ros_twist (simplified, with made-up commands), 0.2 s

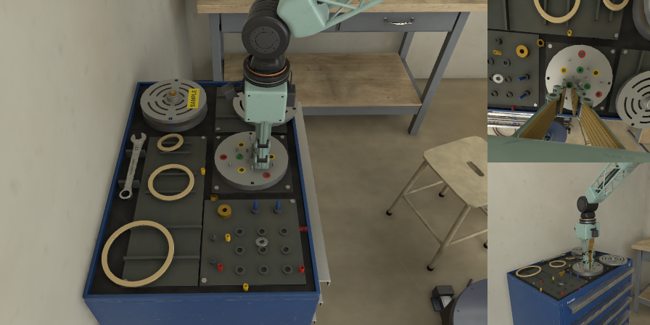R 938 -191 47, 0 0 -100, -6 -100 0, 14. Camera 991 469 763, -1 -67 -74, -100 1 0

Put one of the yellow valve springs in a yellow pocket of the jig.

twist: {linear: {x: 0.000, y: 0.000, z: 0.037}, angular: {x: 0.00, y: 0.00, z: 0.00}}
gripper: {position: 0.023}
